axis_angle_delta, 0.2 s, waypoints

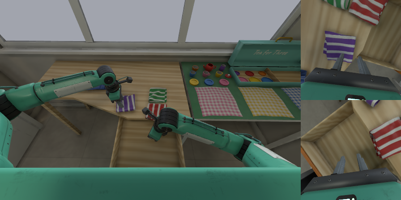R 381 -9 793, 14 28 -95, 90 -43 1, 38. L 553 168 829, 1 -15 -99, -99 -12 0, 44. Base. Head 0 52. Camera 130 1 1395, 61 0 -79, 0 -100 0

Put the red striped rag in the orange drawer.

right position: 2.2 0.2 0.6; rotation: -0.36 0.20 -0.91 7.8; gripper: 3.8
left position: -0.1 0.0 -0.1
base: 0.0 0.0 0.0
